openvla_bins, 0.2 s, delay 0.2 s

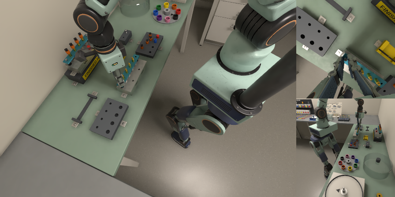R -114 -72 586, 5 44 90, -49 -77 40, 14. Camera 1430, -5 -44 -90

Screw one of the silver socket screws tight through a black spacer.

127 122 114 127 118 107 25
